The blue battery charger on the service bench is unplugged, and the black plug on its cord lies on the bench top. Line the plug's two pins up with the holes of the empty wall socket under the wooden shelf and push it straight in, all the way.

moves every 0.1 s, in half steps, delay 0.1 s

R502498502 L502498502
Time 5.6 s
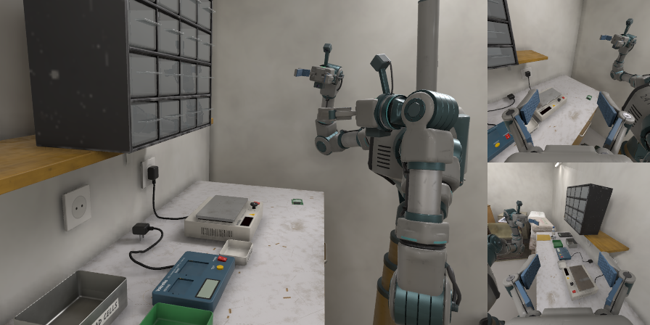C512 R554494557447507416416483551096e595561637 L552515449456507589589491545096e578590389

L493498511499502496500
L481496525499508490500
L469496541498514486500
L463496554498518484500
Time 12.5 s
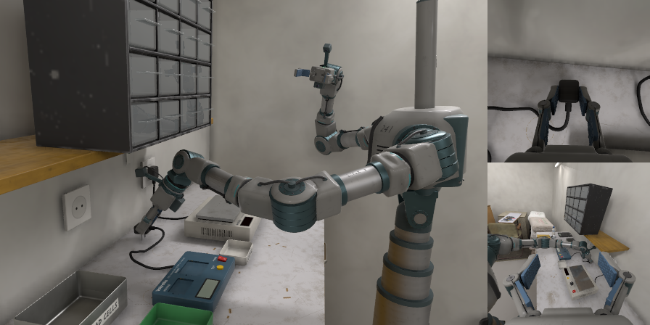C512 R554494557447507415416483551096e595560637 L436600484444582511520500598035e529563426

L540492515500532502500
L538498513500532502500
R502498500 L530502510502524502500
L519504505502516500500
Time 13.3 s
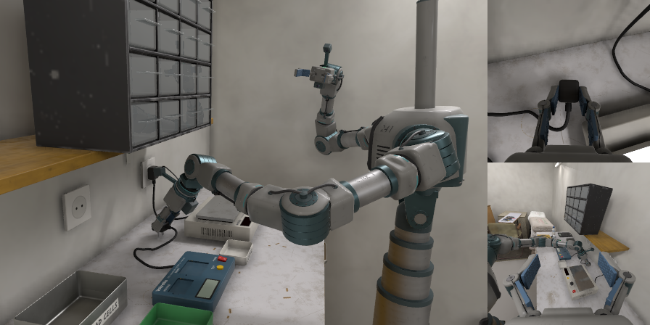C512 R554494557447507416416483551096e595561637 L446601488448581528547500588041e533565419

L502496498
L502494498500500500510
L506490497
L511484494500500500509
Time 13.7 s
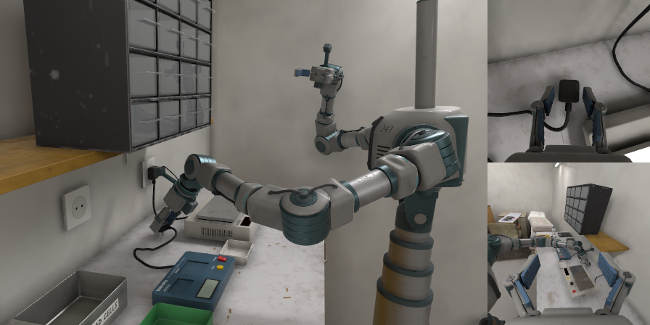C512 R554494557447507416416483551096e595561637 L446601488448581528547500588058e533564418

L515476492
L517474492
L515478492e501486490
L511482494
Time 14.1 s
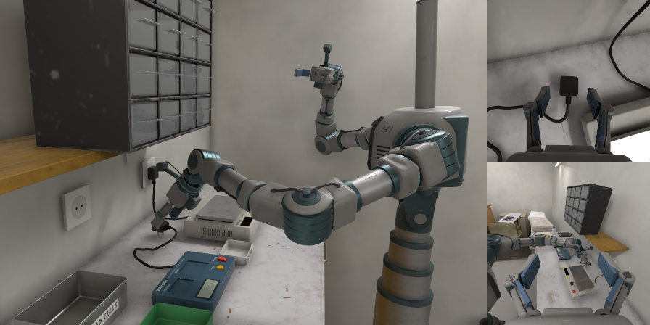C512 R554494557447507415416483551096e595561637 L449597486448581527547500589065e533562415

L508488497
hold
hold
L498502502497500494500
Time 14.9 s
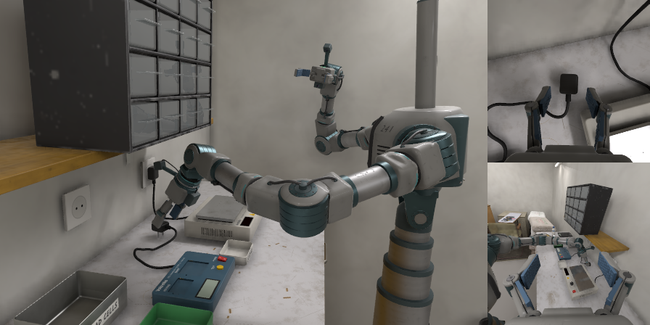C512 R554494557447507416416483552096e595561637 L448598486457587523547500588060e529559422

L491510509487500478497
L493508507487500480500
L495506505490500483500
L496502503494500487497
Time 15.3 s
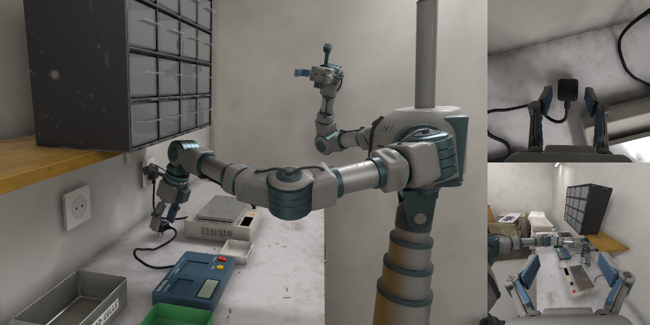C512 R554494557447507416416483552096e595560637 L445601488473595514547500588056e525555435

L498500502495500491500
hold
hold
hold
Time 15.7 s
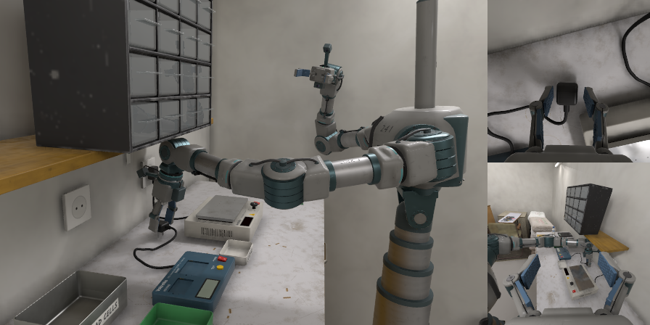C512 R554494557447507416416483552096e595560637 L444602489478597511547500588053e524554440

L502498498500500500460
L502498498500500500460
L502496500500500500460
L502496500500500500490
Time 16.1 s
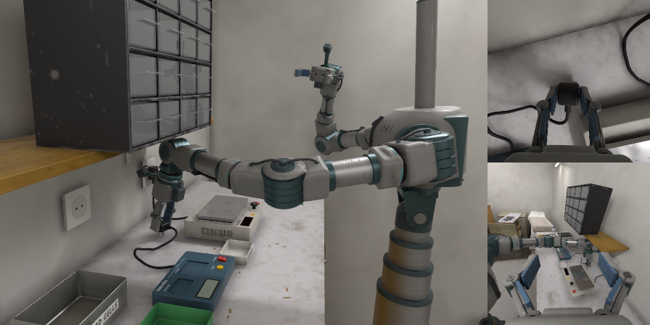C512 R554494557447507416416483552096e595561637 L444602489478597511547500588035e524554440

L504496499500500500490
L504496497500500500490
hold
hold
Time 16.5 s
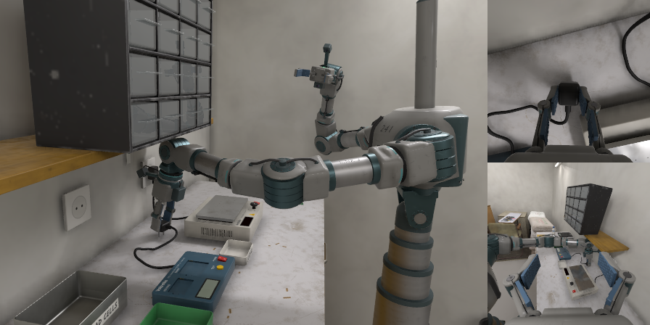C512 R554494557447507416416483552096e595561637 L444602489478597511547500588035e524554440

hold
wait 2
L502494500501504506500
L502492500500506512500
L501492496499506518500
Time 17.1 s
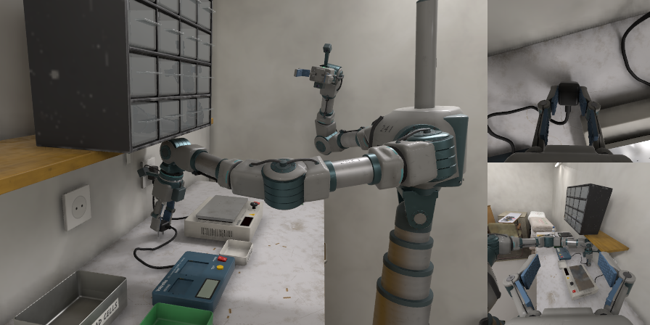C512 R554494557447507415416483551096e595561637 L444601489474596511549503587035e524554438

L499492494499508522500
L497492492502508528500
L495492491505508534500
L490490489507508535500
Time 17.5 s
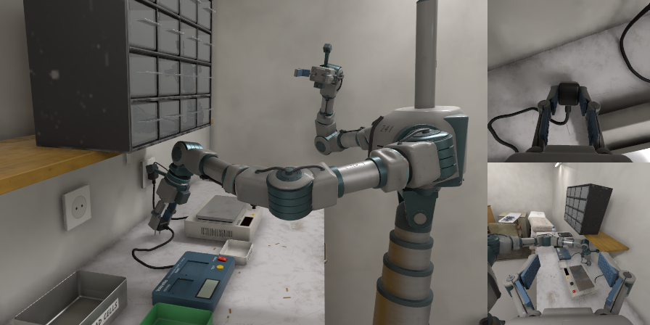C512 R554494557447507415416483551096e595561637 L443600488455588514553513584035e527558427

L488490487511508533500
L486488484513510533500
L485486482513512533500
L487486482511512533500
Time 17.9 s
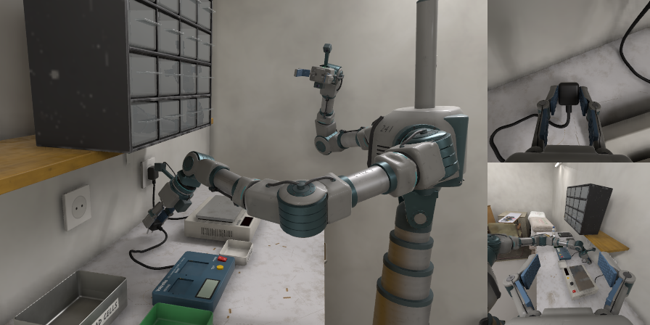C512 R554494557447507415416483551096e595561637 L440598485437573525555520581037e533562417

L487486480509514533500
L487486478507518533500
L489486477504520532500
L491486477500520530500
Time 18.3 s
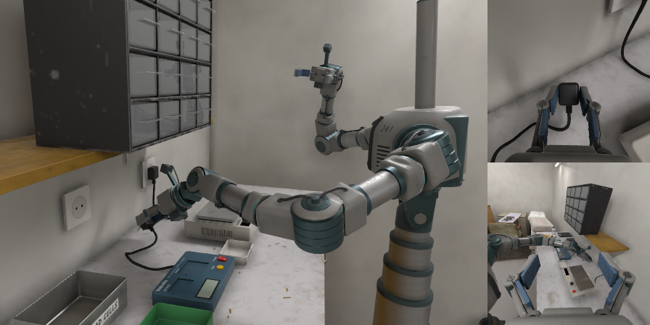C512 R554494557447507415416483551096e595561637 L437596481425555538560530574037e538565408

L493486477496520531500
L492484475494520531500
L494486475494518529500
L494484473492518529500
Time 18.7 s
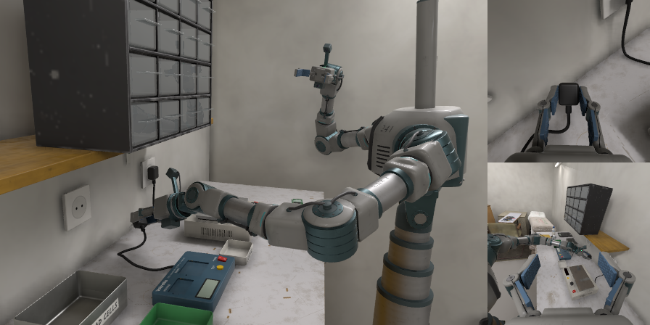C512 R554494557447507416416483551096e595561637 L435593476421539548562546564035e542565402

L493480467490518532500e505474481
L491470453492514531500e503456477
L489462435500510526500
L494460426514502514500
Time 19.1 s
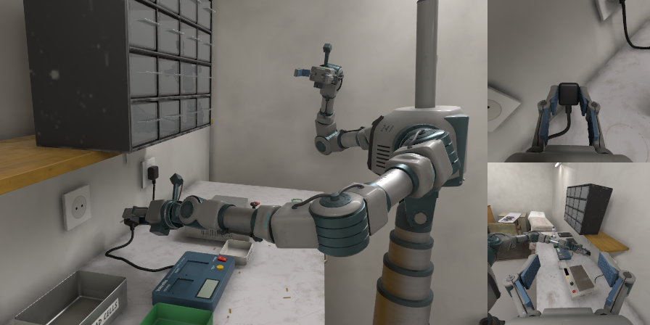C512 R554494557447507416416483552096e595561637 L433588465420523556556562555035e544556397

L498460424527496504500
L500468439532494498500
L500474456533494493500
L499478466533494493500
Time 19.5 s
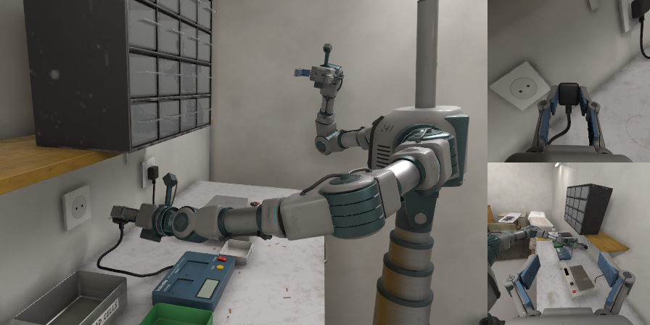C512 R554494557447507416416483551096e595561637 L432581451418511556554547570035e547550392

L500480472536494495500
L501482478536492497500
L497480478534490499500
L493480479533488504500
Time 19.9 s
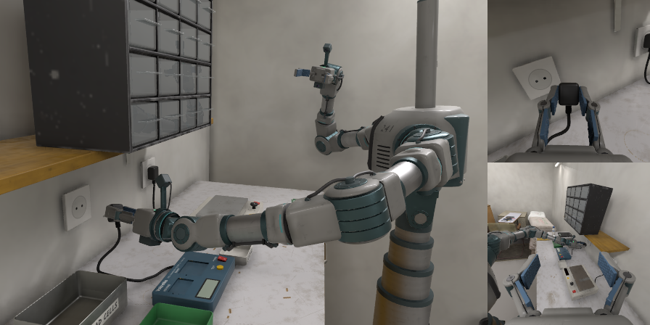C512 R554494557447507416416483551096e595561637 L431578445415499553551524583035e549552390

L489482479531484506500
L487486478527480506500
L485488478523476507500
L485490482519474503500
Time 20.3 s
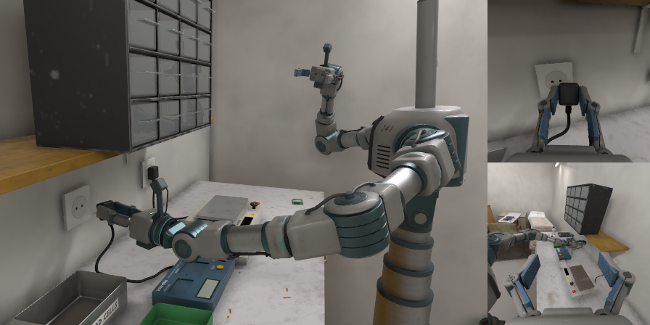C512 R554494557447507416416483551096e595561637 L427575440409485538537508593035e549559392

L488494487514476500500
L491494495508482499500
L494496501506486499500
L498494500
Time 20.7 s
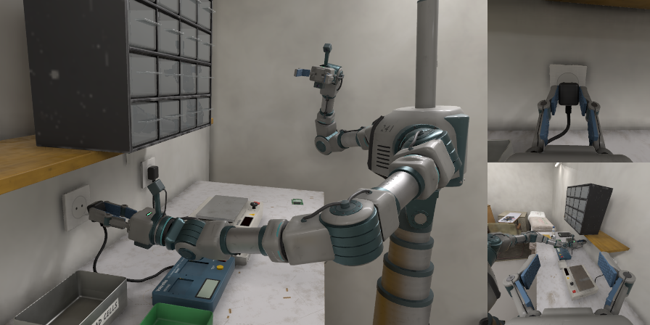C512 R554494557447507416416483551096e595561637 L424575438404483522523500597035e547562395

L502494502500498500500
L502494502
hold
hold
L502494502501500504500
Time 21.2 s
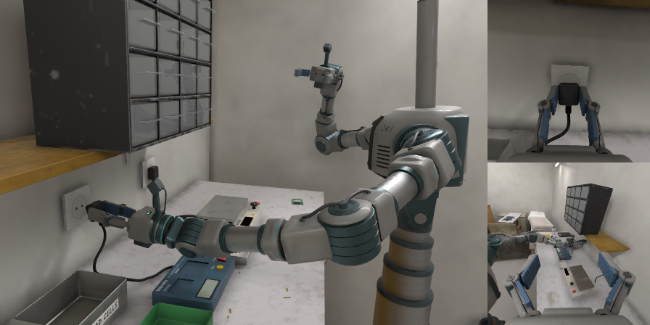C512 R554494557447507416416483551096e595561637 L424575438404484521522500598035e547562395

L502492502501500508500
L500492502500500512500
L500492502500498514500
L500494500500498514500
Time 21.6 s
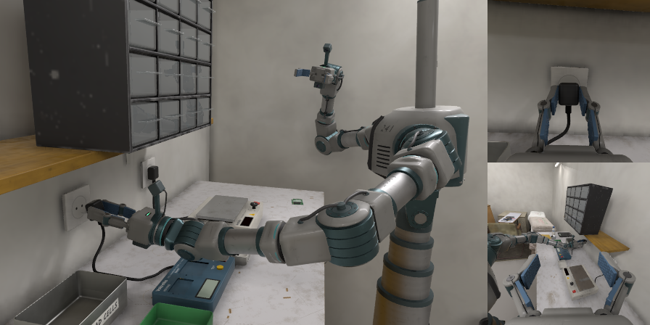C512 R554494557447507416416483551096e595561637 L424574438405477521522501598035e546564397

L500494502500500514500
L500494502502500514500
L498494502502500512500
L498496502501500510500
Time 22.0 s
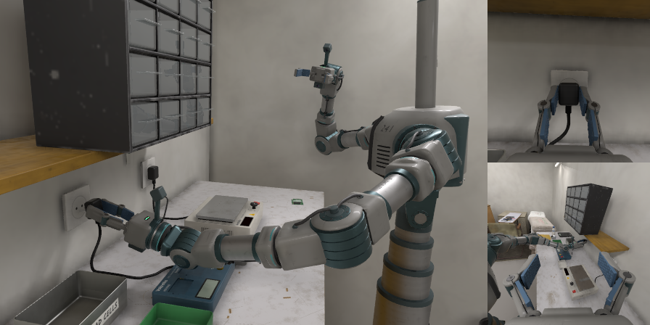C512 R554494557447507416416483551096e595561637 L423574438408467521522502598035e544567401

L500496502501500508500
hold
L502496502
hold
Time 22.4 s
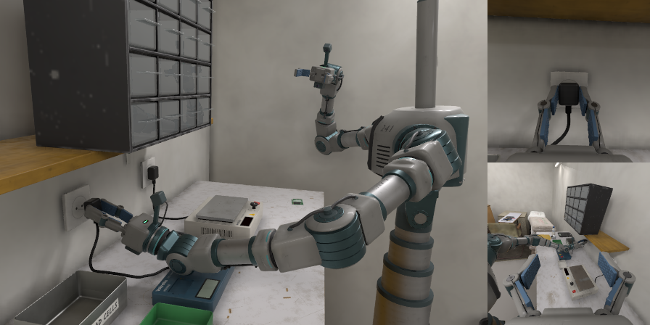C512 R554494557447507416416483551096e595561637 L423574439409463521522502598035e543568402

hold
hold
L502494502499500504500
hold
L501494504499500504500
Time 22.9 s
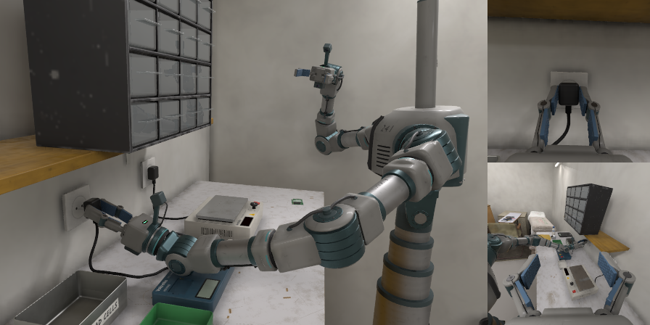C512 R554494557447507416416483551096e595561637 L422574439410462521522503598035e543568403

L498494502
L496496503
L494496503
L493496505
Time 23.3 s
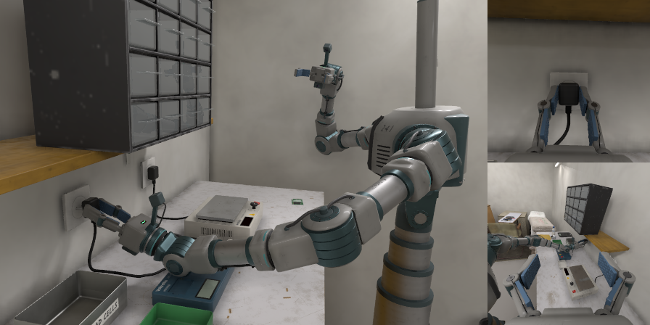C512 R555494557447507416416483551096e595561637 L421574439410461522522503597035e542568405

L490496503500498500500
L490496501
L490496501
L484496502
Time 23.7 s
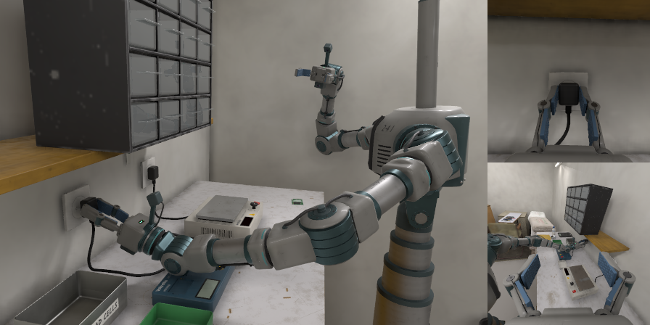C512 R555494557447507416416483551096e595561637 L420574440410462521522504598035e541568406

L480496503
L480496503
L478494503
L472494504
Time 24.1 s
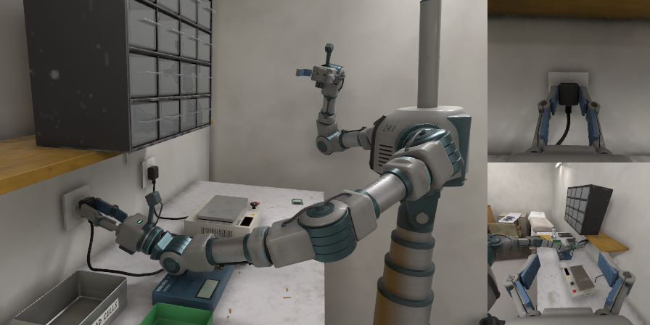C512 R556494557447506415416483551096e595561637 L419574440410462521522504598035e540569408

L469494506
L494506497500500500500
hold
hold
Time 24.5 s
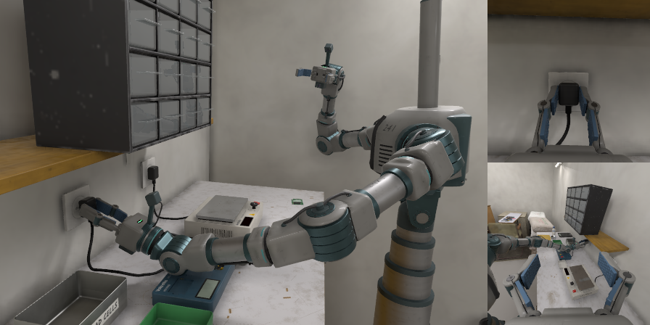C512 R555494558447506416416483552096e595561637 L419574440410461521522503598035e540569408

hold
hold
hold
L494506499500500498516
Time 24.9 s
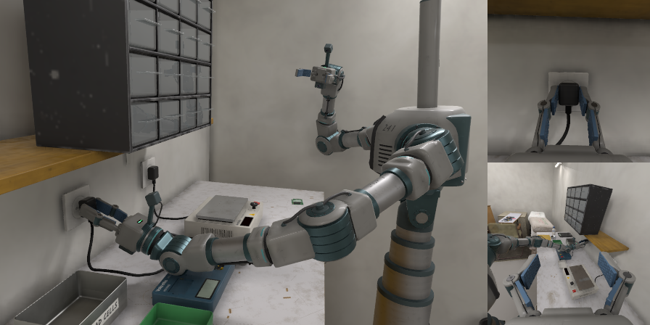C512 R555494558447506416416483552096e595561637 L419574440410461521522503598035e540569408

L494506499500500498518
L494506499499500492500
L496506499498500484500
L498498500498500482500
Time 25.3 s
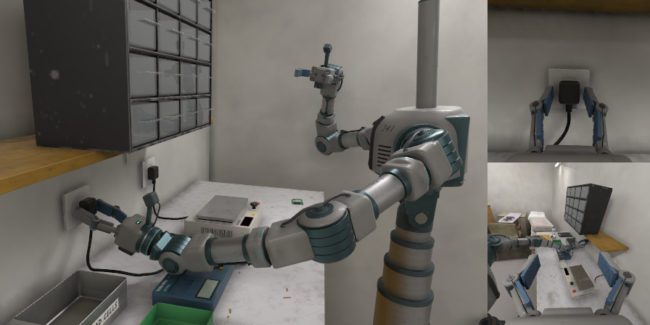C512 R554494557447507416416484552096e595561637 L418576440408468521522502598053e541568406

L504492499498500482500
L504494501498500484500
L503496504496500486500
hold
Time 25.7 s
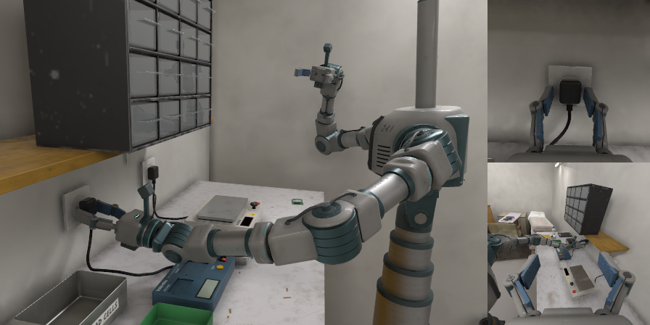C512 R554494557447507416416483552096e595561637 L417576440404479521521502598053e542566403

L504496499500500498500
hold
hold
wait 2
L505496503
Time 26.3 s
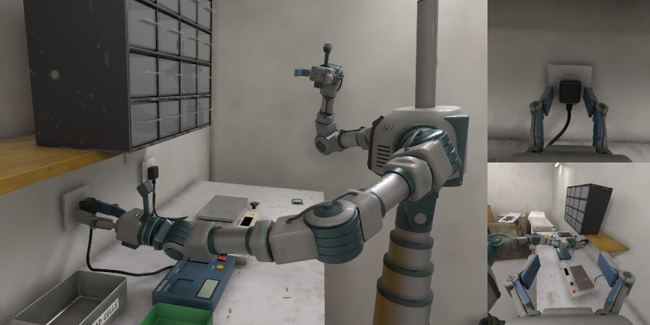C512 R554494557447507416416483551096e595561637 L417576440404480521521501598053e543565402

hold
hold
hold
L506492501500500500497
L508488501500500500495
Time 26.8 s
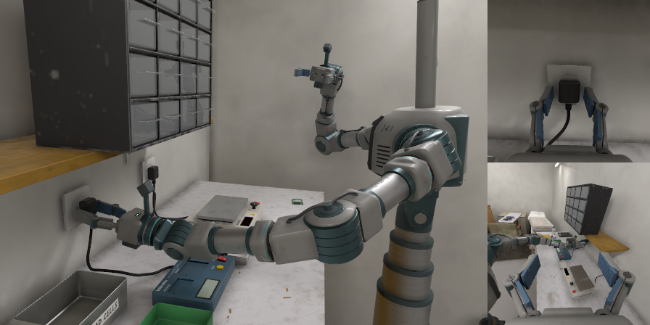C512 R554494557447507416416483551096e595561637 L418575440404480521521501598053e543565402

L506488501
hold
L504494501
hold
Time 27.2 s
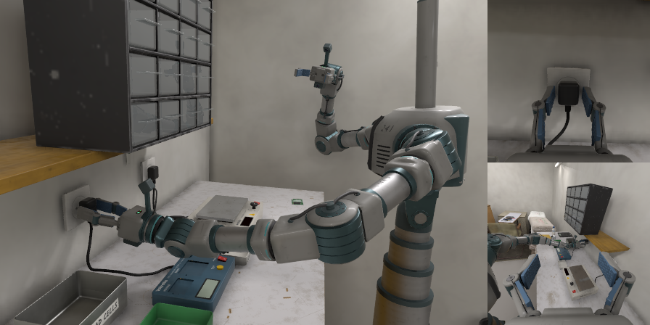C512 R554494557447507416416483551096e595561637 L418574440404480521521501598048e543565401

L504496501500500500460
L504496501500500500460
L502496502500500500460
L502496502
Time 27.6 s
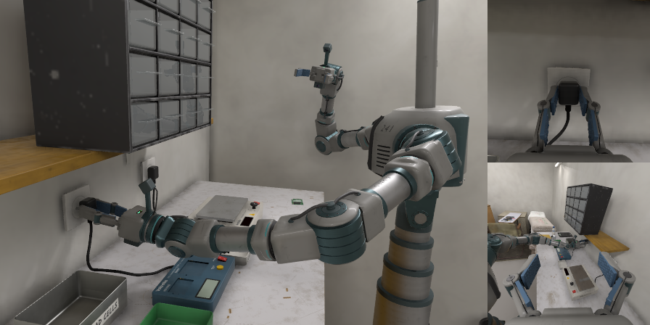C512 R554494557447507416416483551096e595561637 L419574440404481521521501598035e543565401

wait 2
L500496502
L496496503
L492496503
L491496505
